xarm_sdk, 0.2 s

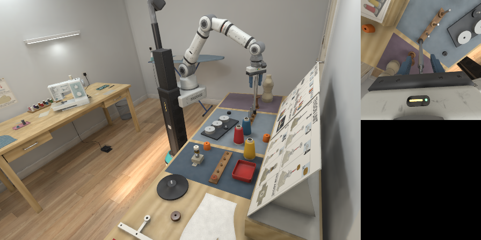R 161 -568 1018, 0 1 -100, -91 41 0, 50. Base. Camera -890 -1277 1493, 47 74 -48, 79 -59 -15
arm.set_servo_cartesian([160.7, -568.0, 1017.8, 179.9, 0.8, -114.2])
arm.set_gripper_position(386)
base.move(0.0, 0.0, 0.0)

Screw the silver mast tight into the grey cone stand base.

arm.set_servo_cartesian([160.8, -568.0, 1017.8, 179.9, 0.8, -114.2])
arm.set_gripper_position(77)
base.move(-0.2, 0.0, 0.0)
